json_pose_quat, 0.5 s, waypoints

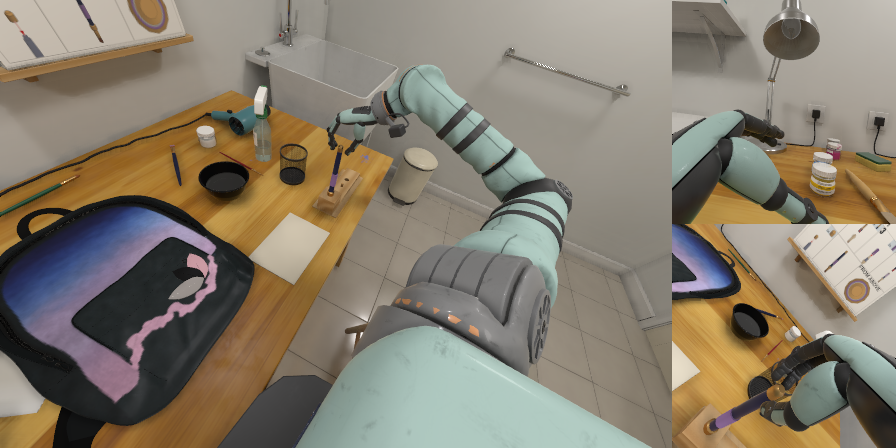R 389 -525 209, 11 4 -99, 96 24 11, 22, tips 12 22 104, 20 57 105, 5 57 105. L 341 449 119, 74 -52 -43, -67 -62 -41, 81, tips 13 10 103, 18 -89 104, 3 -89 105. Base. Head -55 43. Camera 150 -68 533, 26 -60 -76, -80 -57 18
{"right": {"position": [0.389, -0.525, 0.209], "rotation": [0.028, 0.613, 0.788, 0.049], "gripper": 0.022, "thumb": [0.012, 0.022, 0.104], "index": [0.020, 0.057, 0.105], "middle": [0.005, 0.057, 0.105]}, "left": {"position": [0.341, 0.449, 0.119], "rotation": [0.038, 0.725, -0.436, 0.532], "gripper": 0.081, "thumb": [0.013, 0.010, 0.103], "index": [0.018, -0.089, 0.104], "middle": [0.003, -0.089, 0.105]}, "base": [0.000, 0.000, 0.000], "head": [-0.960, 0.749]}

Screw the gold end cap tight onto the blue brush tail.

{"right": {"position": [0.390, -0.523, 0.192], "rotation": [0.008, 0.461, 0.887, 0.003], "gripper": 0.023}, "head": [-0.959, 0.748]}
